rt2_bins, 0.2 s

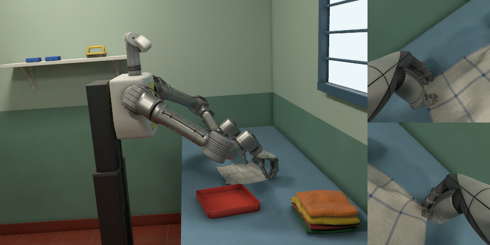R 661 -47 816, 2 1 -100, 97 23 2, 0, tips 17 44 134, 25 59 135, 7 60 135, -11 55 131. L 614 166 820, 2 1 -100, -98 -19 -2, 31, tips 15 -27 134, 25 -74 135, 7 -74 135, -11 -75 131. Base. Camera 297 -1704 1482, -2 98 -22, 100 0 -7

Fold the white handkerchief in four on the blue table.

0 128 128 128 128 128 128 255 128 128 128 128 128 128 128 128 128 128 128 128 128 128 126 128 128 128 179 128 128 128 128 128 128 128 128 128 128 128 128 128 128 128
